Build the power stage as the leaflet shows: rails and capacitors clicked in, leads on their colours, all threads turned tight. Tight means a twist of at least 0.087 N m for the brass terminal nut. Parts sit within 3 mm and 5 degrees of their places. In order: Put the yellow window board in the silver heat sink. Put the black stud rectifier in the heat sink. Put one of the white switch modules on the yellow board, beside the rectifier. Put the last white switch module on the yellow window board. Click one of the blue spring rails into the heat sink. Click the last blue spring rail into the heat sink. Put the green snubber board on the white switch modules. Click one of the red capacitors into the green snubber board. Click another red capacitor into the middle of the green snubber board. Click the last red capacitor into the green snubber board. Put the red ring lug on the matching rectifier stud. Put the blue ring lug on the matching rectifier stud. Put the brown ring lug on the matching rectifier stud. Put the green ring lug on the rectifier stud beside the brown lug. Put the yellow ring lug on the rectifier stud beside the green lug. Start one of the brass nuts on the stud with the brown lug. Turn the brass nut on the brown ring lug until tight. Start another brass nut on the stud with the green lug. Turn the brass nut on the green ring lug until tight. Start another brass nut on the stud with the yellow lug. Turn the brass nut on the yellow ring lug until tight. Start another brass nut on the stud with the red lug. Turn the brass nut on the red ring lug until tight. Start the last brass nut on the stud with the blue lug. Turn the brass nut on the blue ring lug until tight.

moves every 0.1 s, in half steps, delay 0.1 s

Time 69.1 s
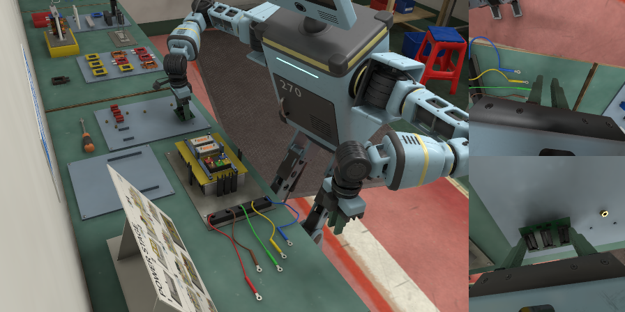C537 R457715602509599505457500590081e475638669 L570693429500600500537500407017e647633435

R529450415
R540466392497500503500
R543472383498500505500e424500406
R545474382498500505500e426494389
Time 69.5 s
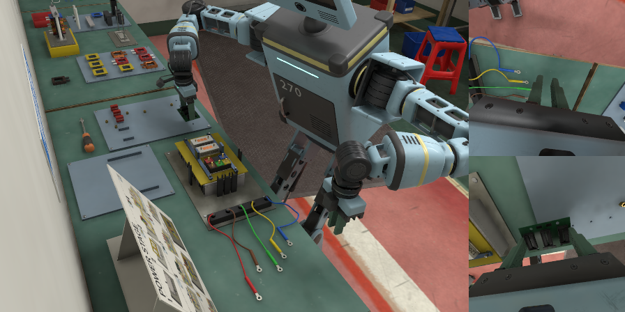C537 R465706580506600504457499590081e462639654 L570693429500600500537500407017e647633435

R544474380497500503500e433492380
R545476382497500503500e445494371
R544476380495500504500e456492367
R541476385495500504500e471490368
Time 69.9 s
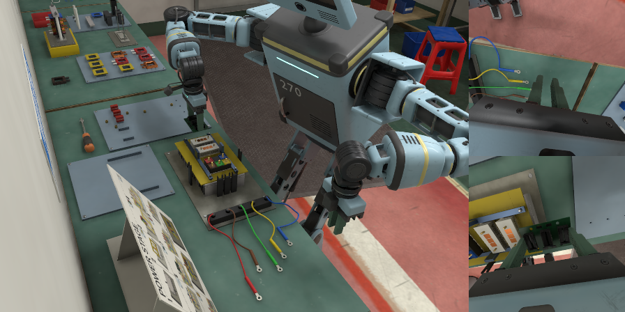C537 R474700554503600502457500590081e449637626 L570693429500600500537500407017e647633435

R537478402497500503500
R529486421497500503500
R518508455
R508520480
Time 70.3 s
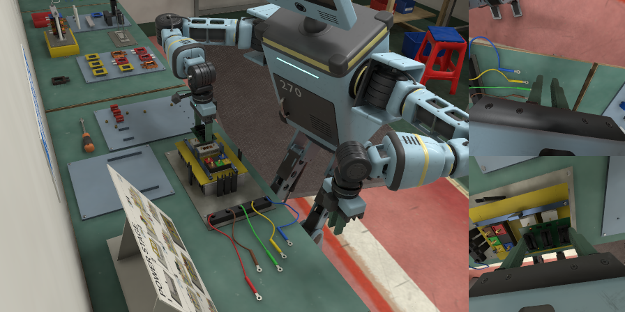C537 R481699536500600500457500590081e447636606 L570693429500600500537500407017e647633435

R502518495
R499506498
hold
hold
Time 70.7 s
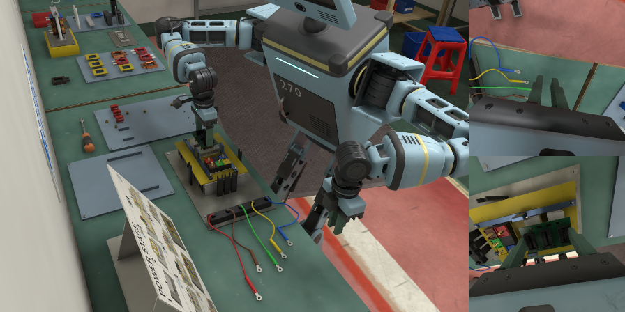C537 R481700536501600500457500590081e447637605 L570693429500600500537500407017e647633435

R501510502
R501520502
R500522500
R500520500
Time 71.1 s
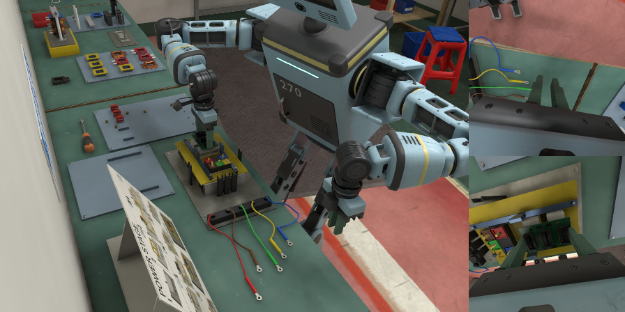C537 R481703536500600500457500590081e447639605 L570693429500600500537500407017e647633435

R500520500
R500524500
R498514501
R498502501
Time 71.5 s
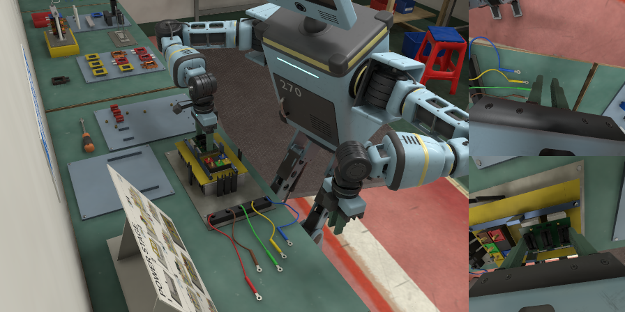C537 R481705536501600500457501590081e447640605 L570693429500600500537500407017e647633435

R500502500501500502500
hold
hold
hold
R500500500500500500500
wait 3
R500500500500500500510
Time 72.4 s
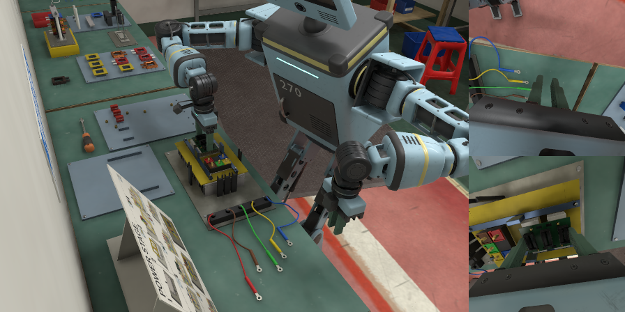C537 R481705536501600500457501590081e447640605 L570693429500600500537500407017e647633435

R500500500500500500507
hold
hold
R500492500
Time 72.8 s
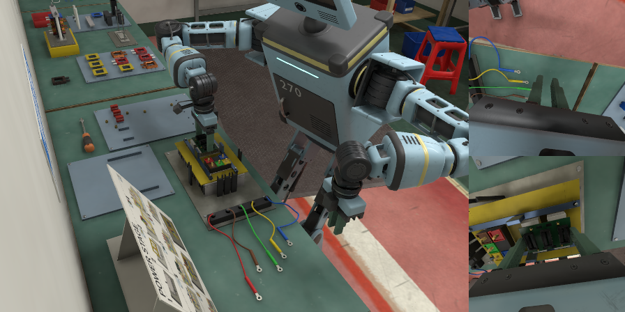C537 R481705536501600500457501590088e447640605 L570693429500600500537500407017e647633435

R498474501
R489460506
R473454518
R452464532501500502500
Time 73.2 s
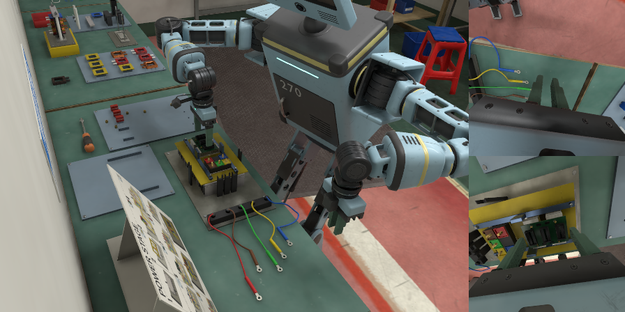C537 R478698538501600500457501590088e447637609 L570693429500600500537500407017e647633435

R427488550
R407510561
R399520566e516502592
R397522569500498500500e520500580
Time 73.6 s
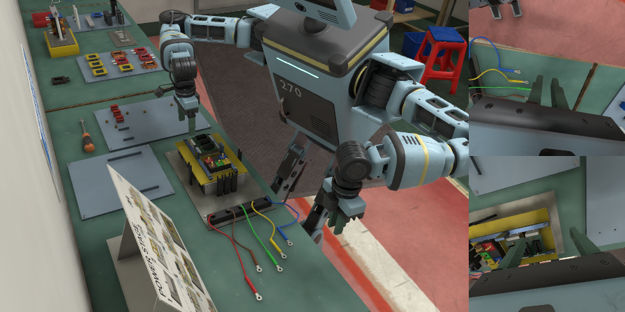C537 R457699552500600500456500590088e450637627 L570693429500600500537500407017e647633435

R397522569
R397522567
R397522567
R397522567
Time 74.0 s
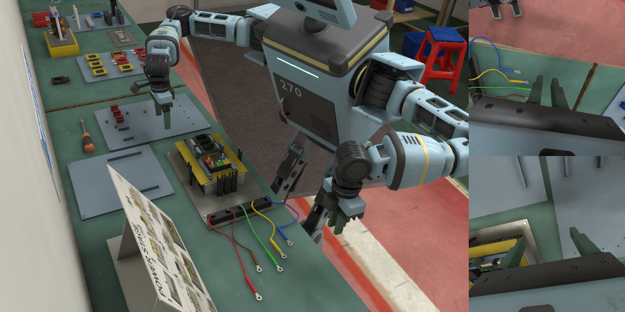C537 R437703565501600500456501590088e454638640 L570693429500600500537500407017e647633435

R397522569
R397522569e509500518
R397522569501498502500e502498506
R400520566
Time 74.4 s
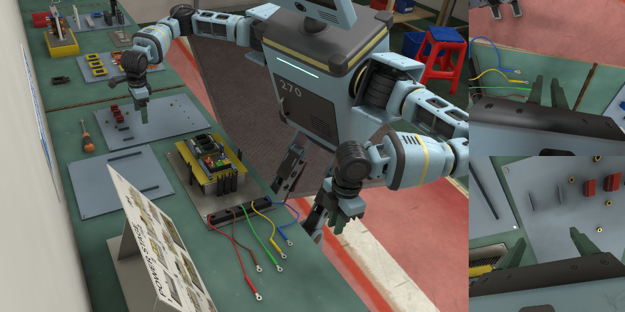C537 R414708581500600500455501590088e456639644 L570693429500600500537500407017e647633435

R403520562
R415518554
R440514539
R464508524
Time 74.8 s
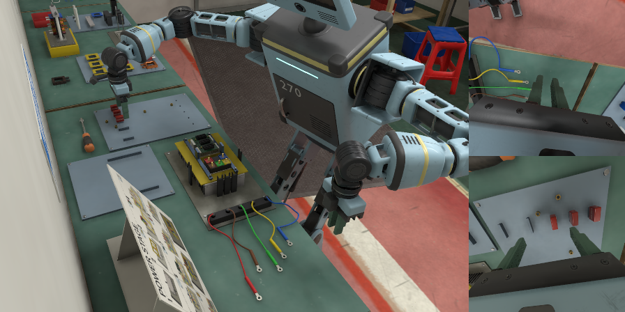C537 R397711593500600500455501589088e455641641 L570693429500600500537500407017e647633435

R486502507
hold
hold
hold
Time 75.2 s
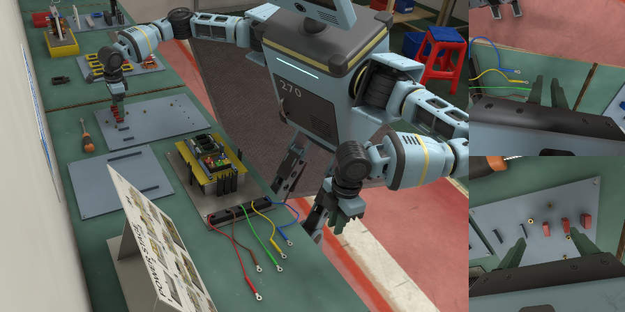C537 R395712594500600500455500589088e454641641 L570693429500600500537500407017e647633435

R500500500502500499500
R500500500502500499460
R500500500500500500460
R500500500500500500460
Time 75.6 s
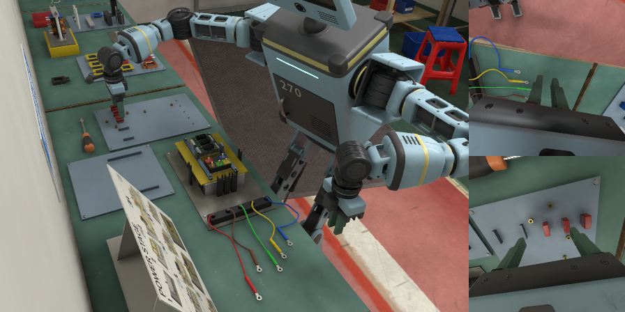C537 R395712594500600500455500589067e454641640 L570693429500600500537500407017e647633435

R500500500500500500460
R500500500500500500466
hold
hold
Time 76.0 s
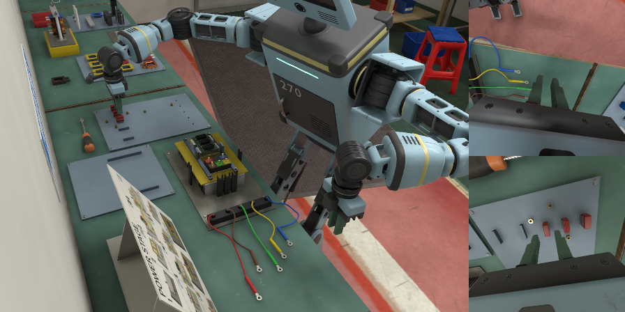C537 R395712594500600500455500589025e454641640 L570693429500600500537500407017e647633435

hold
R500502500
R499516498
R497534499500502500500
R497542499500504500500
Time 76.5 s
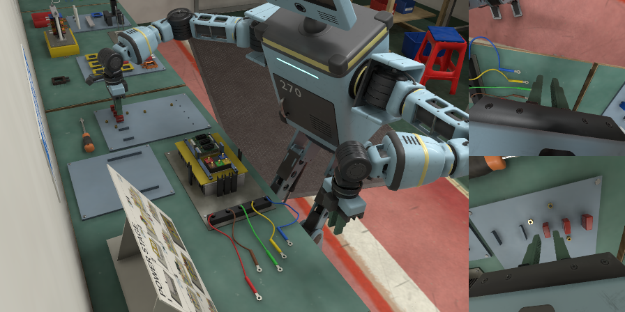C537 R394715594500600500456500590025e454642639 L570693429500600500537500407017e647633435

R497540499
R500526500
hold
R500500500
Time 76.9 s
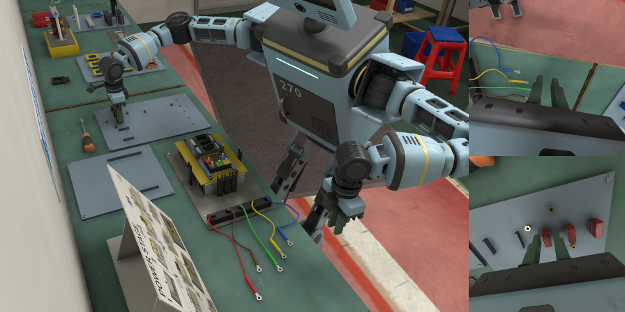C537 R394721594500600500457500590025e454644638 L570693429500600500537500407017e647633435

hold
R500500500500500500475
hold
hold
hold
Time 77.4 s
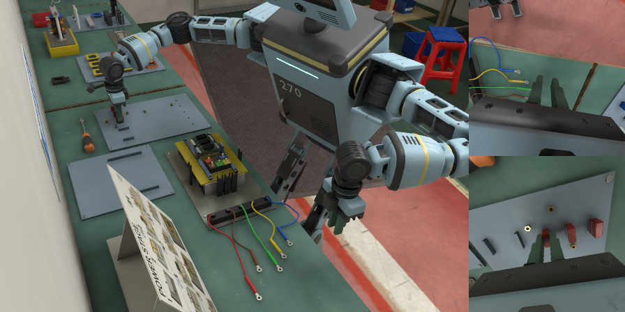C537 R394721594500600500457500590012e454644638 L570693429500600500537500407017e647633435

R500498500
R500484500
R501464497e503480508
R519454487
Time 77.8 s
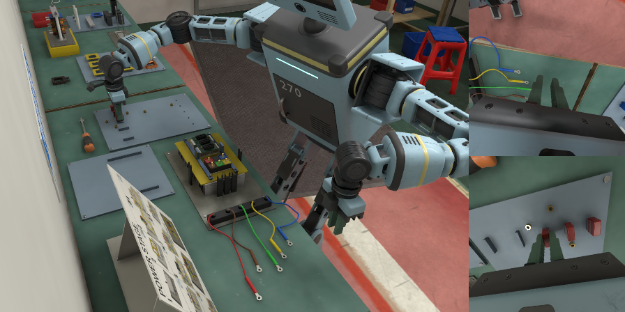C537 R394717594500600500457500590012e454643639 L570693429500600500537500407017e647633435

R539452471
R564462453
R586472439
R600480430
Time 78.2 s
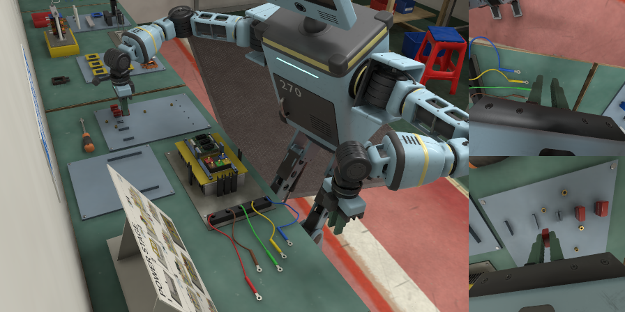C537 R408709584500600500457499590012e455640643 L570693429500600500537500407017e647633435

R602480429
R601480427e493490486
R601480427e489490476
R601480427e486494467
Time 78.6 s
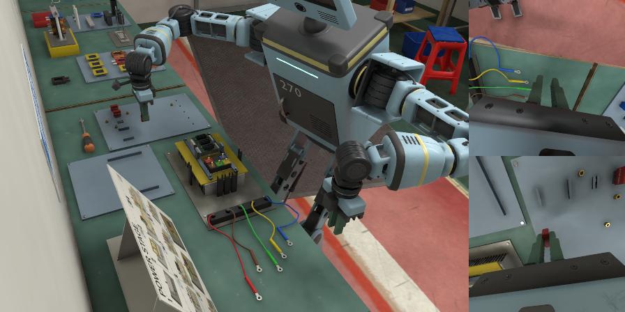C537 R430704568499600501457499590012e454638640 L570693429500600500537500407017e647633435

R601480427e482494457
R602482429e480496445
R599478428e480494439
R599480428e481494428
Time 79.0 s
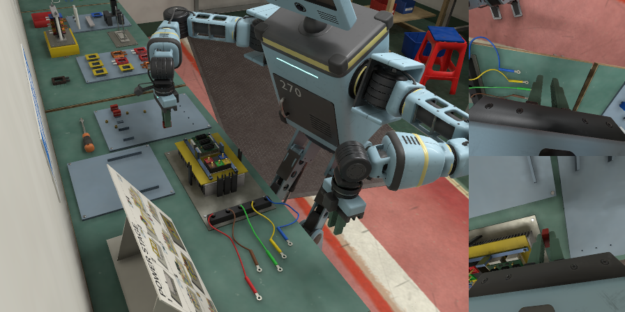C537 R452700552500600501457499590012e450637629 L570693429500600500537500407017e647633435

R599480428e483494417
R601478427e487492405
R598480431e493490403
R588484438
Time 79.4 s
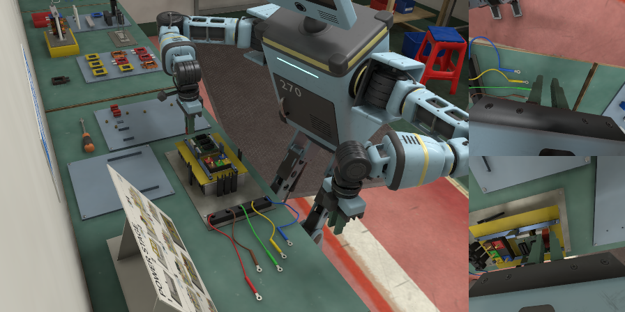C537 R474695536500600501457499590012e447635608 L570693429500600500537500407017e647633435

R570490451
R544506469
R520520484
R507518495
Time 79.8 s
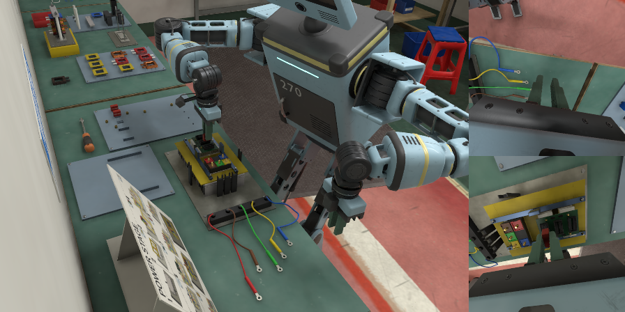C537 R485696529500600501457499590012e448636596 L570693429500600500537500407017e647633435

R500508500
hold
hold
R498508501
R498516501
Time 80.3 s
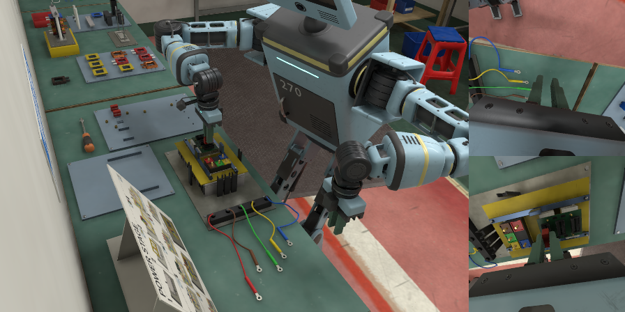C537 R485697529500600500457500590012e448637596 L570693429500600500537500407017e647633435

R500520500
R500518500
R500518500
R500524500
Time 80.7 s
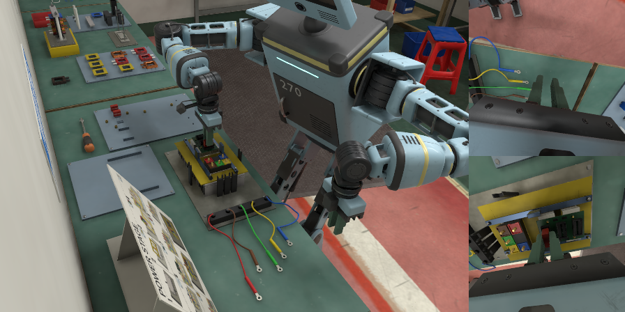C537 R485701529500600500457500590012e448639596 L570693429500600500537500407017e647633435

R500528500
R500530500
hold
R500520500500500500500
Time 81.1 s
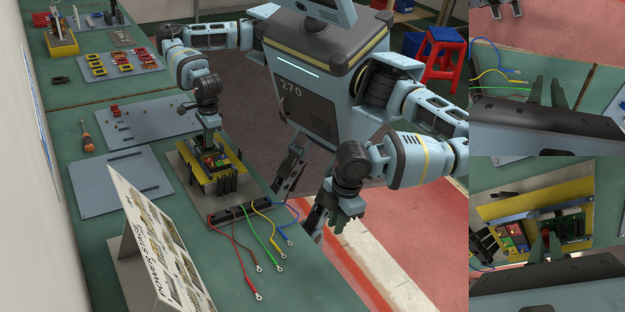C537 R485702529500600500457500590012e448640596 L571693429500600500537500407017e647633435

R500512500
R500502500e499492498
R500500500
hold
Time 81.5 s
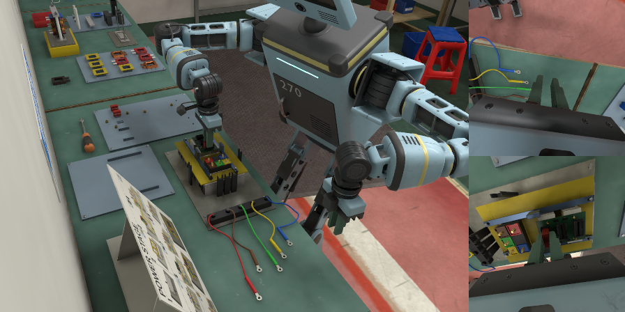C537 R485702529500600500457500590012e448639596 L570693429500600500537500407017e647633435

hold
hold
R500500500500500500510
hold
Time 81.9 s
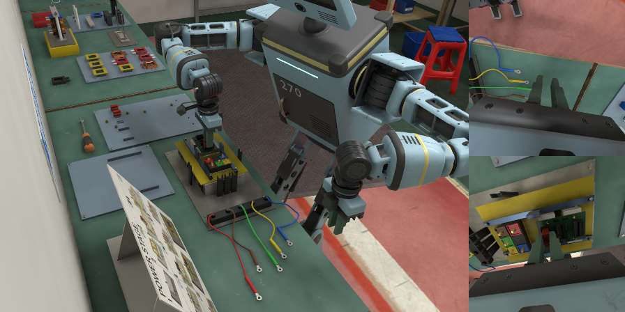C537 R485702529500600500457500590022e448639596 L570693429500600500537500407017e647633435

hold
hold
R500496500
R498478501
R495462504
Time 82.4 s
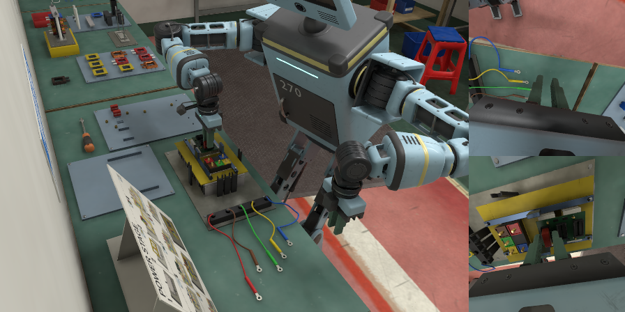C537 R484699529500600500457500590022e448638596 L570693429500600500537500407017e647633435

R482460515
R463470528
R435492549
R414510567
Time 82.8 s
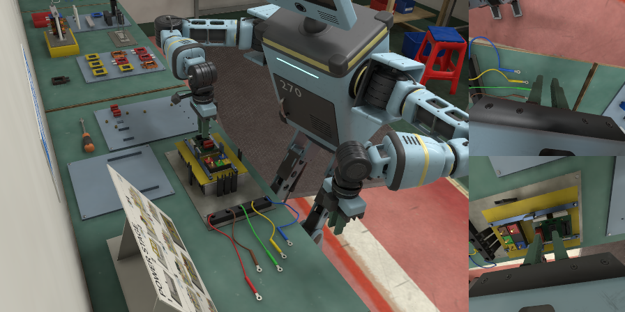C537 R476694535500600500457500590022e447635607 L570693429500600500537500407017e647633435

R404520577e508506605
R401522578500498500500e515502601
R400520576
R400520576
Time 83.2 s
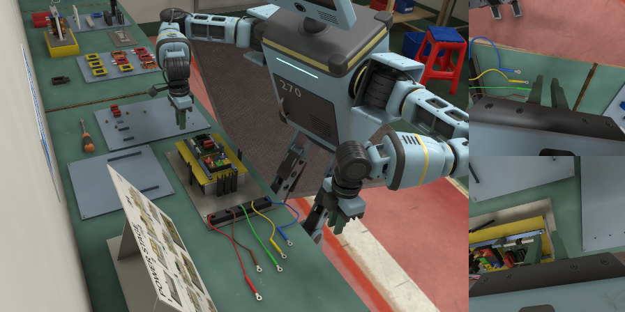C537 R455698552500600500456500590022e450636629 L570693429500600500537500407017e647633435

R399522579
R399522579
R401522578
R400520576e517498534
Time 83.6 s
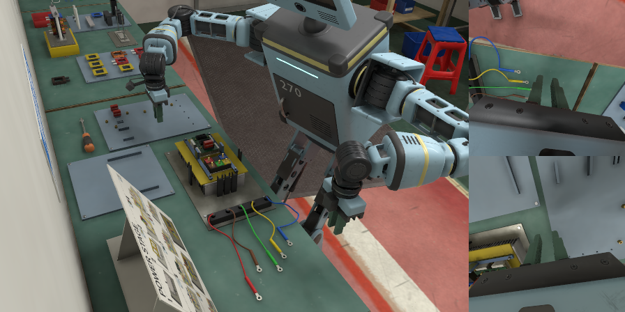C537 R430704572500600500456501590022e456639643 L570693429500600500537500407017e647633435

R400520576e514498527
R400520576501498502500e507502514
R403522578e501504504
R401520578
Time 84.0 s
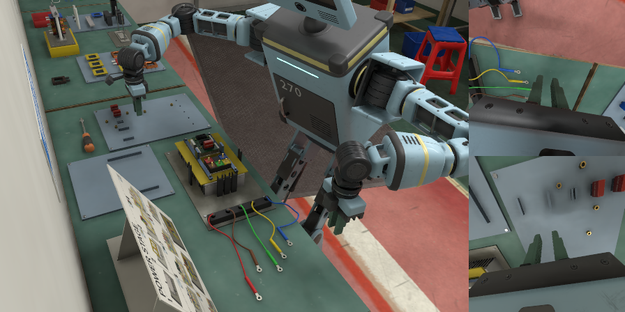C537 R411708587500600500455500589022e458639647 L570693429500600500537500407017e647633435

R404520575
R412520568
R431514550
R456508531
